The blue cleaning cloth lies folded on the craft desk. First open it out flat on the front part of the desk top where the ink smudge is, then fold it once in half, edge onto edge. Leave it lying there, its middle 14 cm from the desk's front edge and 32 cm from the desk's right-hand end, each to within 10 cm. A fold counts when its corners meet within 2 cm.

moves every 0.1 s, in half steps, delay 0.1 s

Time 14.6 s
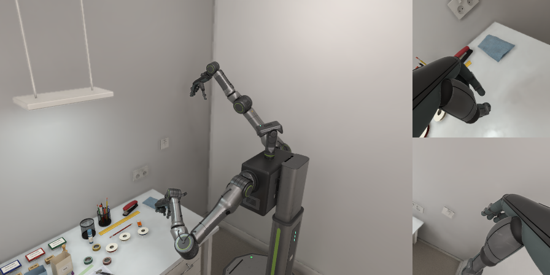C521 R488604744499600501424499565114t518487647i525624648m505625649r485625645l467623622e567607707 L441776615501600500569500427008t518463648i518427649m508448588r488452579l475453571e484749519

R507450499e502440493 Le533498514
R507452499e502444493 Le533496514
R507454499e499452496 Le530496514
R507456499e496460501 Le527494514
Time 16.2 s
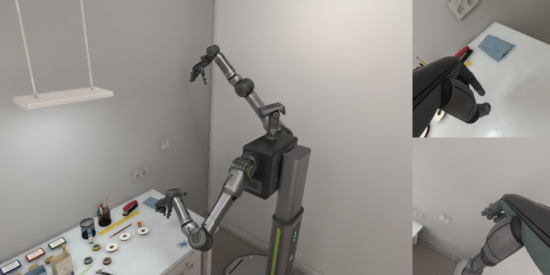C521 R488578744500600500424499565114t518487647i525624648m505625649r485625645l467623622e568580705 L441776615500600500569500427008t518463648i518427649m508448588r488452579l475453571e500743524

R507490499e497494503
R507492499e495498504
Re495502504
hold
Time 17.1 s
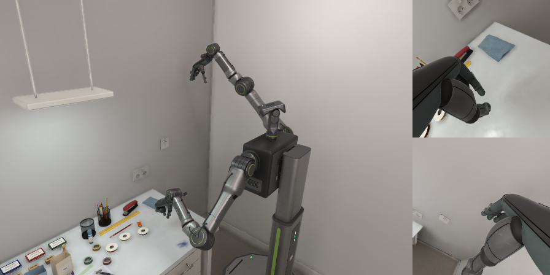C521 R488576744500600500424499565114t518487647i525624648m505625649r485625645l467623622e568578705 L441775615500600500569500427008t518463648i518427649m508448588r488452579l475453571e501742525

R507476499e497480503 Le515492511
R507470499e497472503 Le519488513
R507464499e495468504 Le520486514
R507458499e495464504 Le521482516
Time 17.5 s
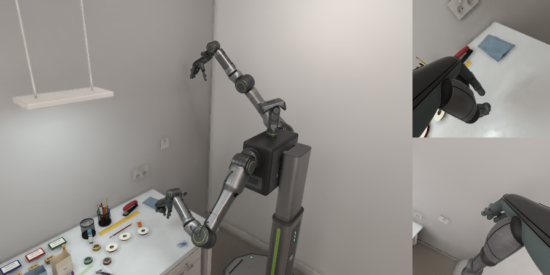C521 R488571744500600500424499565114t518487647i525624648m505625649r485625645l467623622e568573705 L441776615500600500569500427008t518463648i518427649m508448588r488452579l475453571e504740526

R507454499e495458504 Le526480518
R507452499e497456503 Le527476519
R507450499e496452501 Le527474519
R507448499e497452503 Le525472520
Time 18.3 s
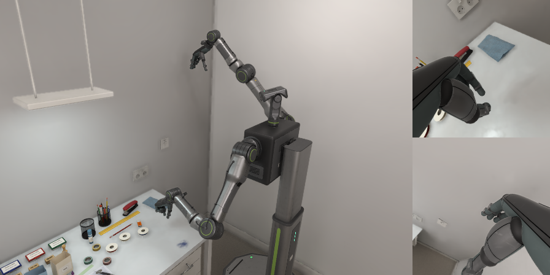C521 R488553744500600500424499565114t518487647i525624648m505625649r485625645l467623622e568556705 L441776615501600500569500427008t518463648i518427649m508448588r488452579l475453571e513731532

R507458499e495462504 Le514474517
R507464499e495468504 L503496500e513476515
R509470498e497474503 Le509480513
R509476498e497480503
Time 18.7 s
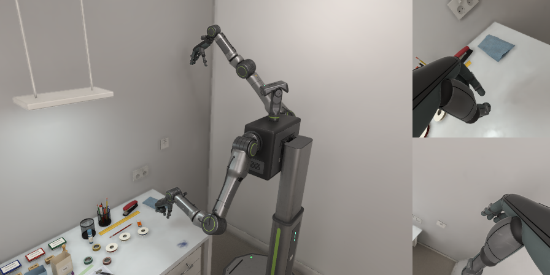C521 R487546744500600500424499565114t518487647i525624648m505625649r485625645l467623622e568549705 L441776615500600500569500427008t518463648i518427649m508448588r488452579l475453571e516726534

R509484498e497488503
R508490501e495496504
Re495502504
R508500501
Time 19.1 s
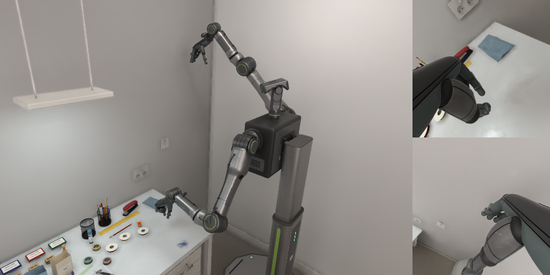C521 R487544744500600501424499565114t518487647i525624648m505625649r485625645l467623622e568546705 L441776615500600500569500427008t518463648i518427649m508448588r488452579l475453571e517724535

Re497506503
hold
hold
L501496502500502500500
L499498514500506500500
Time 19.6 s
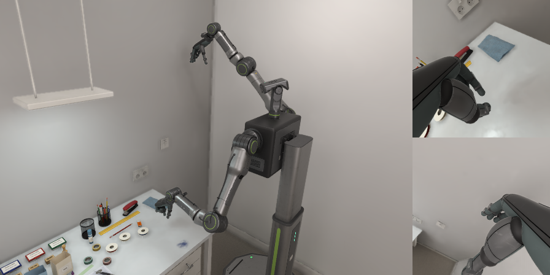C521 R487544744500600501424499565114t518487647i525624648m505625649r485625645l467623622e568546705 L441776615500600500569500427008t518463648i518427649m508448588r488452579l475453571e517724535

L492500531500512500500
L484502555500522500500
L477504575498530501500
L473506594500536500500
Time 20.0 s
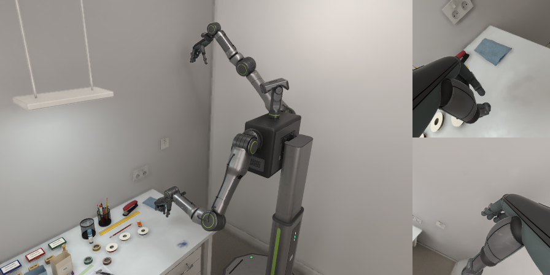C521 R488544744500600501424499565114t518487647i525624648m505625649r485625645l467623622e568547706 L438776623500600500560500420008t518463648i518427649m508448588r488452579l475453571e513726542

L470506604500538500500
L469506605501540502500
L469506605501542502500
L469508605501542502500
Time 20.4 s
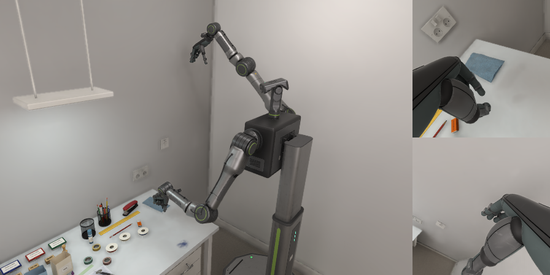C521 R487544744500600501424499565114t518487647i525624648m505625649r485625645l467623622e568547706 L433778641500600500539500408008t518463648i518427649m508448588r488452579l475453571e503726560

L469512605501540502500
L472522597500532500500
L478534585500522500500
L484538564
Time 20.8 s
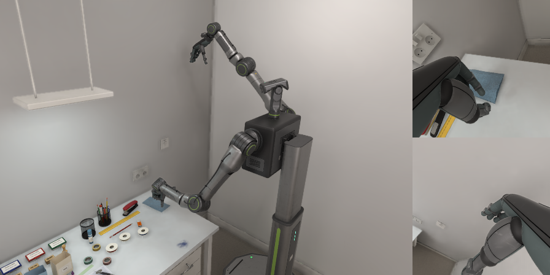C521 R487544744500600501424499565114t518487647i525624648m505625649r485625645l467623622e568547706 L427783658501600500519500402008t518463648i518427649m508448588r488452579l475453571e494722580

L491534542500504503500
L497520521
hold
L501498502501500502500
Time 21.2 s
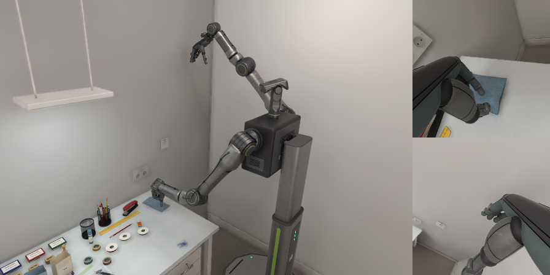C521 R487544744500600500424499565114t518487647i525624648m505625649r485625645l467623622e568547706 L425788664500600499517499402008t518463648i518427649m508448588r488452579l475453571e492721587

hold
hold
L502508499
L503518497
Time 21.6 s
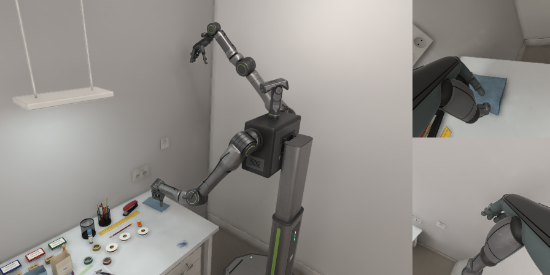C521 R487544744500600500424499565114t518487647i525624648m505625649r485625645l467623622e568547706 L425788664500600500517500401008t518463648i518427649m508448588r488452579l475453571e492721587

L503526497
L504528499
L504528499
L504528499
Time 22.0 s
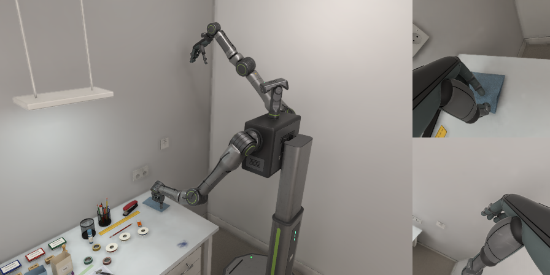C521 R487544744500600500424499565114t518487647i525624648m505625649r485625645l467623622e568547706 L425793664500600500517500401008t518463648i518427649m508448588r488452579l475453571e492721588

L503526500
L502524499
L503516500
L503506497
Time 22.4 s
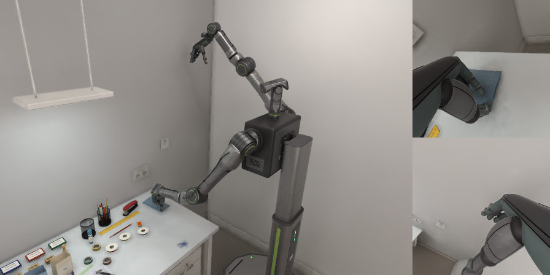C521 R487544744500600500424499565114t518487647i525624648m505625649r485625645l467623622e568547706 L425797664500600500517500401007t518463648i519427649m508448588r488452579l475453571e492720590

Li500498500
hold
hold
L503502497i499498501
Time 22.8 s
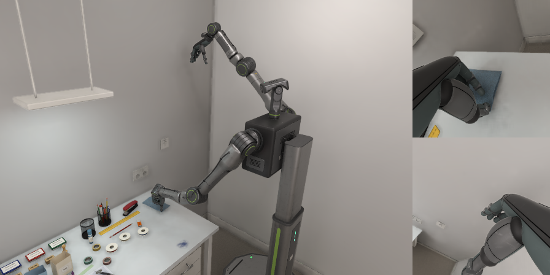C521 R488544744500600500424499565114t518487647i525624648m505625649r485625645l467623622e568547706 L425797664500600500517500401007t518463648i519426649m508448588r488452579l475453571e492720590

Lt500498500i500501500
Lt500493498i500507498m500500497r500500497l500500497
Lt501489497i502511497m500500496r500500496l501500497
Lt500492498i501507498
L504498499t500498500i500501500m500500496r500500497l501499497
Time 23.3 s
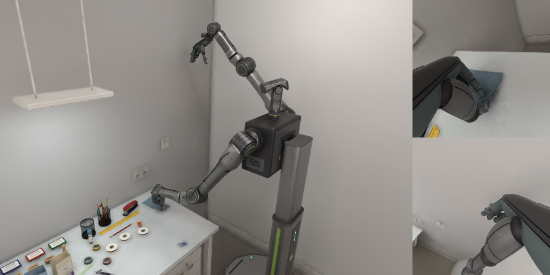C521 R487544744500600500424499565114t518487647i525624648m505625649r485625645l467623622e568547706 L425798664500600500517500401000t519454645i520435647m508448584r488452575l475453568e492721590

Lt499502501i499497501m500500496r500500497
Lt500503501i499497501r500500497l500500497
Lt500503501i499497501m500500497r500499497l500499498
Lt500501501i500499501m500500499r500499499l500500499
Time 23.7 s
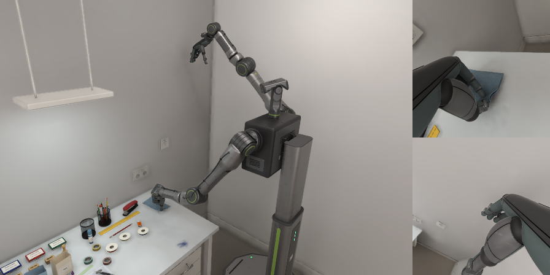C521 R487544744500600500424499565114t518487647i525624648m505625649r485625645l467623622e568547706 L425798664500600500517500401000t518456646i519433648m508448581r488452572l475452565e492721590

Lt501489497i502510497m500500501
Lt503474489i505525488m500500501
Lt505463481i507535480m500499498r499499498l500499498
Lm500500496r500499497
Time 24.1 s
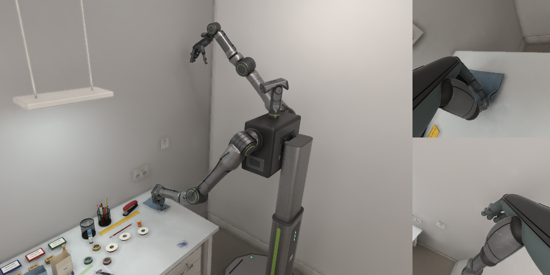C521 R487544744500600500424499565114t518487647i525624648m505625649r485625645l467623622e568547706 L425798664500600500517500401000t518452646i520436647m508448580r488451571l474452564e492721590

L501486502r500499497l500499497
L502472506t505464481i507535480m500500497r500499497l500499498
L502454509m500499497
L502442512i507536479r499499498l500499499
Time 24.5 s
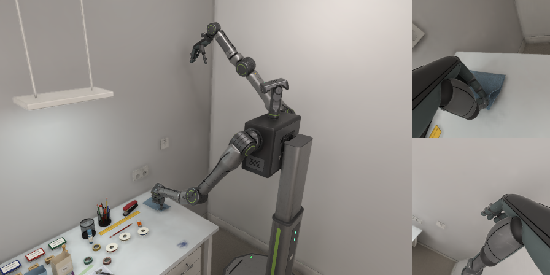C521 R487544744500600500424500565114t518487647i525624648m505625649r485625645l467623622e568547706 L425794664500600500517500401000t518451646i520436648m508447576r488450568l474451561e492721589

L500432513500502500500t505463481r499499499
L499426514500504500500i507537479
L500418516500506500500
L500414516500508500500t505463480i508538478
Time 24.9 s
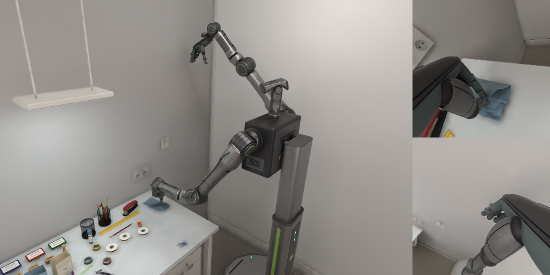C521 R487544744500600500424499565114t518487647i525624648m505625649r485625645l467623622e568547706 L425782667499600500515500401000t519451646i520436648m508447575r488449567l474450561e491720588

L500422513500508500500t505462479
L499440508500508500500t505461479i508538477
L503464503
hold
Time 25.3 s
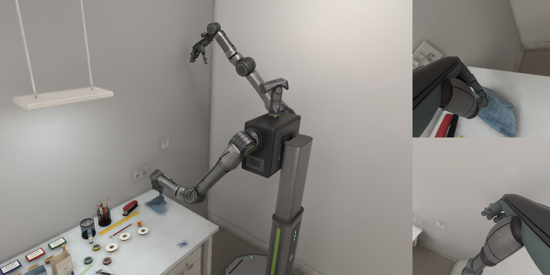C521 R487544744500600500424499565114t518487647i525624648m505625649r485625645l467623622e568547706 L424771668499600500511500401000t518450646i520436648m508447575r488449567l474450561e488718587

L504492502
hold
hold
L503498500
hold
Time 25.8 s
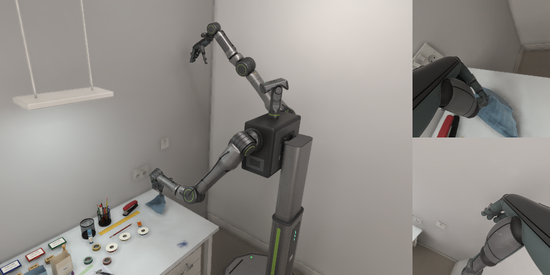C521 R487544744500600500424499565114t518487647i525624648m505625649r485625645l467623622e568547706 L425771668499600500511500401000t519450646i520437648m508447575r488449567l474450561e488718587

hold
hold
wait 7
L511482488500502500500
L518464474500506500500
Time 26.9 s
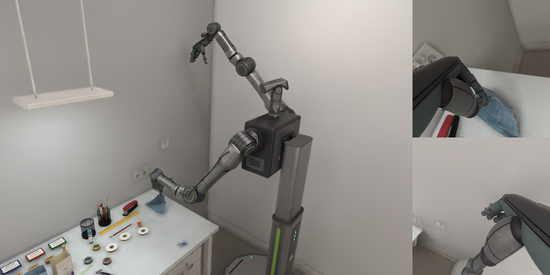C521 R487544744500600500424499565114t518487647i525624648m505625649r485625645l467623622e568547706 L425770668500600500510500401000t519450646i520437648m508447575r488449567l474450561e488718587

L528438453500510500500
L535420436500514500500
L541406425500516500500
L546404416499518498500
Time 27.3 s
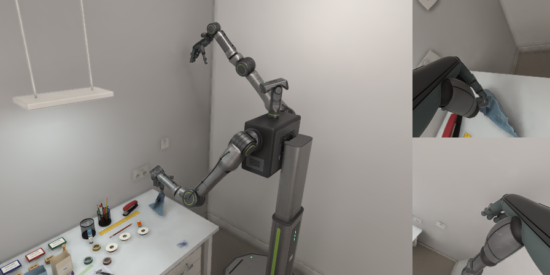C521 R487544744500600500424500565114t518487647i525624648m505625649r485625645l467623622e568547706 L430758659499600500503500400000t519450646i520437648m508447575r488449567l474450561e488718575

L551412409499516498500
L555422401500516497500
L560440394500514497500
L563454386500514497500
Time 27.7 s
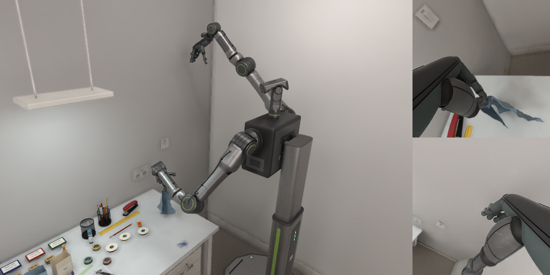C521 R487544744500600500424500565114t518487647i525624648m505625649r485625645l467623622e568547706 L439744642499600501494501400000t519450646i520437648m508447575r488449567l474450561e487714555

L565472382499512498500
L566486380499510498500
L566496380497508497500
L566502380500506497500
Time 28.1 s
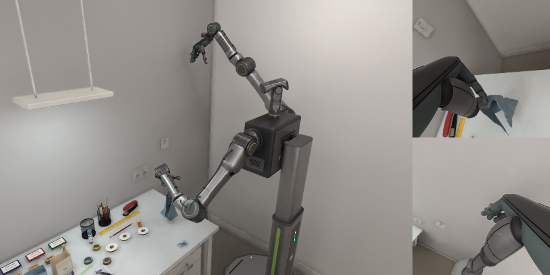C521 R487544744500600500424499565114t518487647i525624648m505625649r485625645l467623622e568547706 L450741621499600500488500401000t519450646i520437648m508447575r488449567l474450561e492707530

L566504380500506497500
L568506379500506497500
L568504379499508498500
L568506379499508498500
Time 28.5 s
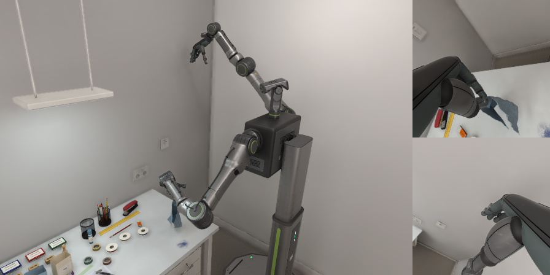C521 R487544744500600500424499565114t518487647i525624648m505625649r485625645l467623622e568547706 L461742600499600500484500401000t519450646i520437648m508447575r488449567l474450561e500691505

L566504380500508500500
L566504380500506500500
L565504382500506500500
L565506385499506498500
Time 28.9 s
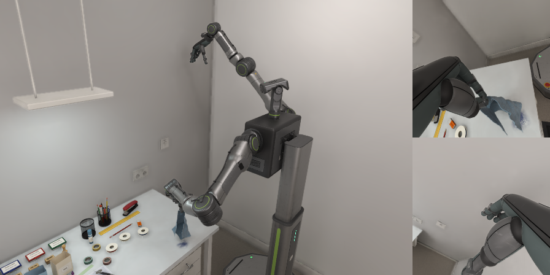C521 R488544744500600500424499565114t518487647i525624648m505625649r485625645l467623622e568547706 L472743579499600500480500402000t519450646i520437648m508447575r488449567l474450561e507666487

L563506386499506498500
L563508389499506498500
L558526393500500500500i508539477
L553550402500492500500
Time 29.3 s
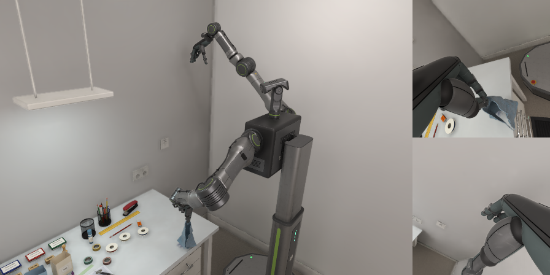C521 R488544744500600500424499565114t518487647i525624648m505625649r485625645l467623622e567547706 L483745560500600500477500403000t518451646i520436648m508447575r488449567l474450561e511642479

L537574429500480500500
L522590461499472498500
L508600488499468498500
L501612502499464498500i508539477
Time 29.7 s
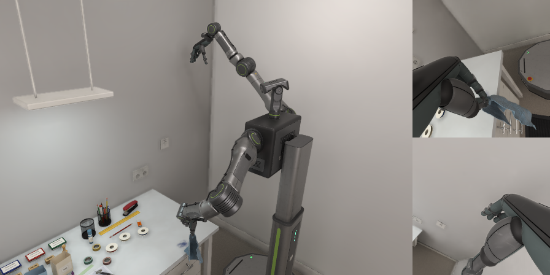C521 R488544744500600500424499565114t518487647i525624648m505625649r485625645l467623622e567547706 L487760551500600501491501400000t518451646i520436648m508447575r488449567l474450561e527657476

L497618505498462501500
L497616508498460501500t505461479
L497602505498464501500
L498576504498472501500
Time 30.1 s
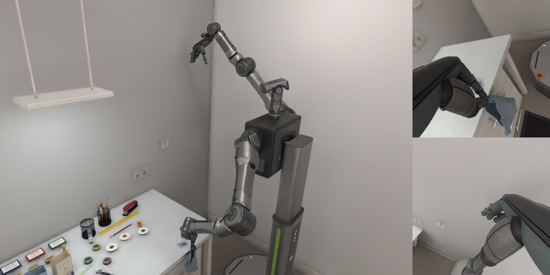C521 R488544744500600500424500565114t518487647i525624648m505625649r485625645l467623622e567548707 L486781552500600500514500401000t519449646i519436649m508447575r488449567l474450561e542682482

L500552503498482501500t505462479i509540476
Li509542475
hold
hold
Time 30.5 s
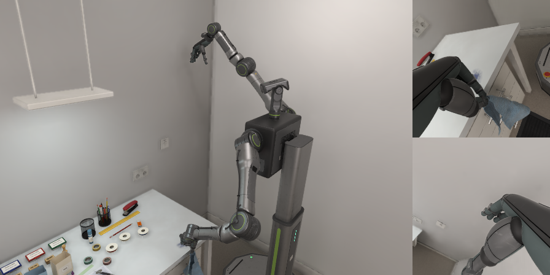C521 R488544744500600500424499565114t518487647i525624648m505625649r485625645l467623622e567547706 L486788552500600500522500403000t518448646i519434649m508447575r488449567l474450561e546689485

L503498500
hold
hold
hold
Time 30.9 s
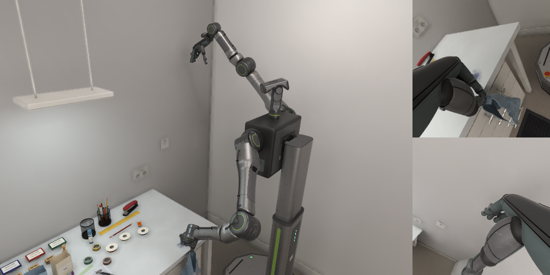C521 R488544744500600500424499565114t518487647i525624648m505625649r485625645l467623622e567547706 L486788552500600500522500402000t517445645i519434650m508447575r488449567l474450561e546689485

hold
hold
hold
hold
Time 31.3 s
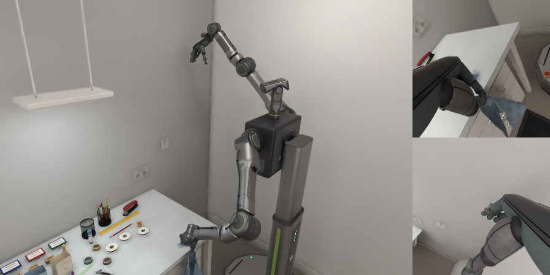C521 R488544744500600500424499565114t518487647i525624648m505625649r485625645l467623622e567547706 L486788552500600500522500402000t517445645i519434650m508447575r488449567l474450561e546689485

hold
hold
hold
L499502511492500497500
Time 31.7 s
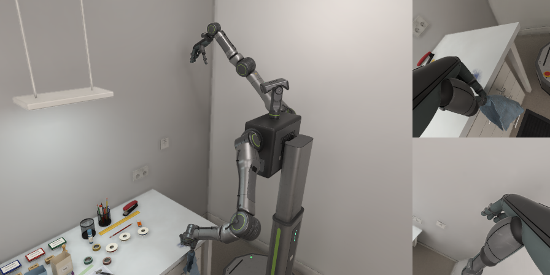C521 R488544744500600500424499565114t518487647i525624648m505625649r485625645l467623622e567547706 L486788552500600500522500402000t517445645i519434650m508447575r488449567l474450561e546689485

L494508524484500493500
L487514540471500488500
L482518550466498484500
L475522569463498484500
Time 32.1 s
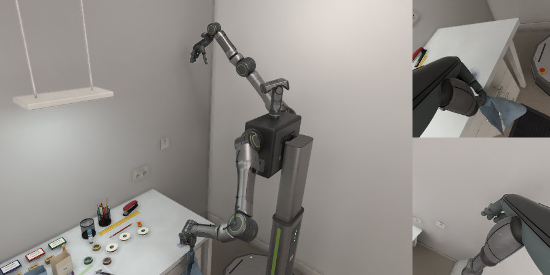C521 R488544744500600501424499565114t518487647i525624648m505625649r485625645l467623622e567548706 L484790557506599486522485403000t517445645i519434650m508447575r488449567l474450561e542697491

L468522583467496486500
L462520598475496490500t507467481
L457516600482490491500
L444510595490480495500i509544474
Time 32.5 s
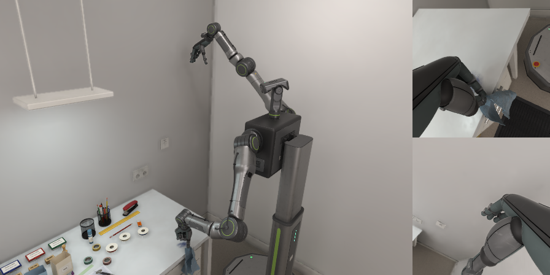C521 R487544744500600500424499565114t518487647i525624648m505625649r485625645l467623622e567547706 L478794571514595471523468408000t517444644i519433650m508447575r488449567l474450561e535714509

L431504588494470500500
L421498580496462501500
L417496578497460503500
L416494574494462502500
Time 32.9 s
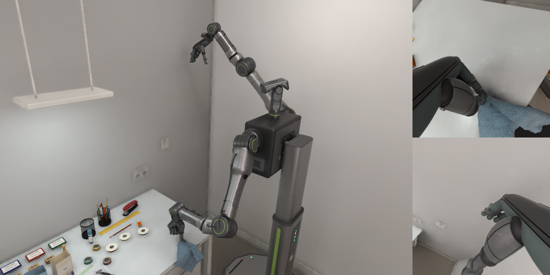C521 R488544744500600501424499565114t518487647i525624648m505625649r485625645l467623622e567547706 L465795586522593471541465416000t517444644i519433650m508447575r488449567l474450561e525722525

L418492573493466504500
L419490572491470502500
L423490570491474502500
L425490566490480501500
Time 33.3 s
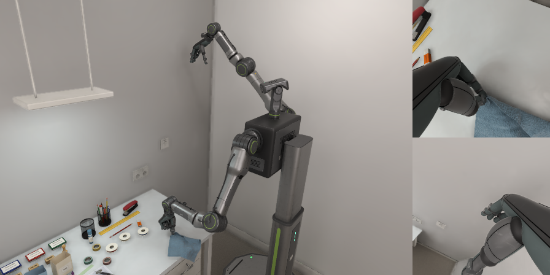C521 R487544744500600501424499565114t518487647i525624648m505625649r485625645l467623622e567547706 L451794598527592472556461427000t516444645i520433650m508447575r488449567l474450561e514725540

L428490564491484502500
L433494560493488501500
L442498555496492501500
L452504546
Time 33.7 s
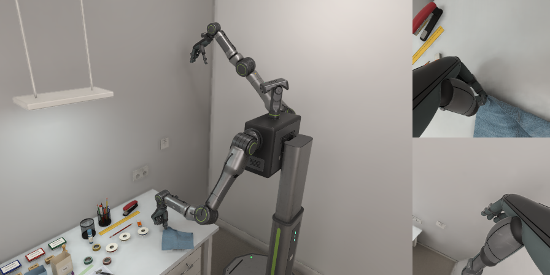C521 R487544744500600501424499565114t518487647i525624648m505625649r485625645l467623622e568547706 L438793609530591470562458434000t516445645i519432650m508447575r488449567l474450561e503725555

L465506535498498501500
L478502521
hold
L500498503
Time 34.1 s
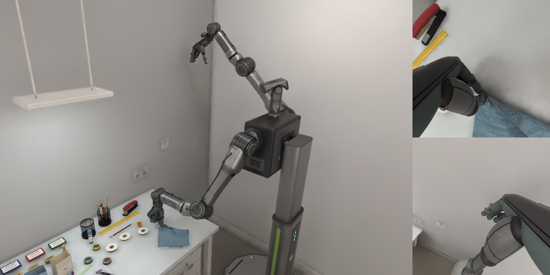C521 R487544744500600500424499565114t518487647i525624648m505625649r485625645l467623622e568547706 L433794614530590469563457435000t516444644i519432650m508447575r488449567l474450561e499724561

hold
hold
hold
Lt507468482
Lt505480490i506533483m500500502r500501502l501501502
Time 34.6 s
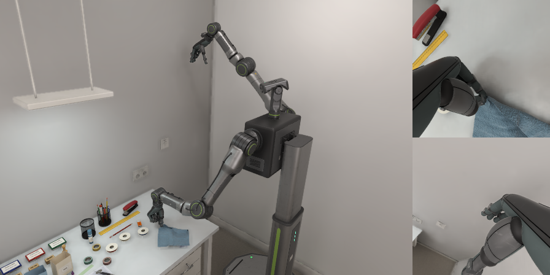C521 R487544744500600500424499565114t518487647i525624648m505625649r485625645l467623622e568547706 L433795614530591469563457435000t516444644i519432650m508447575r488449567l474450561e499724562

Lt503503500i502510495m500500505r500501505l502503504
Lt502521503i499492498m500503510r501502510l501502506
Lt502524504i498488500m499501510
Lt501518503l500501502
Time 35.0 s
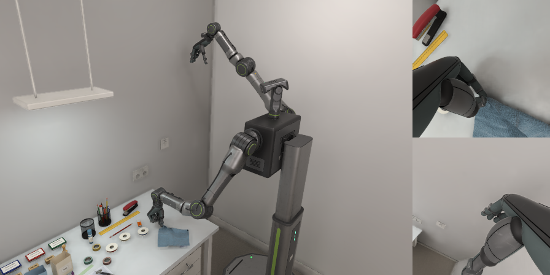C521 R487544744500600500424499565114t518487647i525624648m505625649r485625645l467623622e568547706 L433795614530591469563458435000t518455646i520432648m508449582r488451574l474452566e499724561

Lt500507501m500500503r500500503l500500502
Lm500500502l500500502
Ll500500502
Ll500500502
